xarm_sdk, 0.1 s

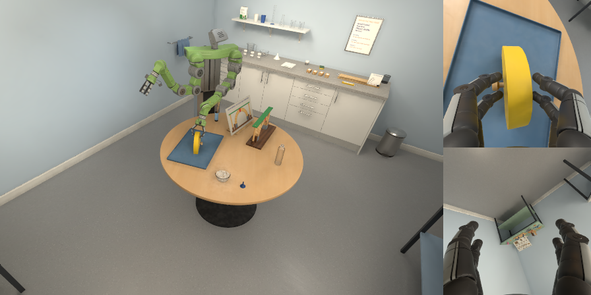R 267 -713 479, 24 -66 -71, 94 -3 34, 126, tips 18 -74 147, 18 74 147, -18 74 147, -18 -74 147. L 509 -355 134, 26 -40 -88, -54 -82 21, 50, tips 19 33 146, 18 -33 146, -18 -33 146, -18 33 146. Base. Camera 2125 -958 1332, -70 37 -61, 43 90 6
right.set_servo_cartesian([267.3, -713.0, 478.7, 154.1, 37.9, 71.7])
right.set_gripper_position(850)
right.move_thumb(18.4, -73.9, 146.7)
right.move_index(18.4, 73.7, 146.7)
right.move_middle(-18.4, 73.7, 146.7)
right.move_ring(-18.4, -73.7, 146.7)
left.set_servo_cartesian([509.4, -355.4, 133.6, 166.7, -25.3, -27.5])
left.set_gripper_position(337)
left.move_thumb(19.1, 32.8, 145.5)
left.move_index(18.4, -33.1, 146.2)
left.move_middle(-18.4, -33.1, 145.8)
left.move_ring(-18.4, 32.6, 145.9)
base.move(0.0, 0.0, 0.0)

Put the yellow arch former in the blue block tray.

right.set_servo_cartesian([267.2, -713.0, 478.8, 154.1, 37.9, 71.7])
right.move_thumb(18.4, -73.8, 146.7)
right.move_index(18.4, 73.6, 146.7)
right.move_middle(-18.4, 73.6, 146.7)
right.move_ring(-18.4, -73.6, 146.7)
left.set_servo_cartesian([509.4, -355.3, 133.8, 166.7, -25.3, -27.5])
left.set_gripper_position(373)
left.move_thumb(18.5, 35.9, 146.7)
left.move_index(18.4, -35.5, 146.2)
left.move_middle(-18.4, -35.5, 146.8)
left.move_ring(-18.4, 35.8, 146.9)
base.move(0.0, 0.1, 0.0)
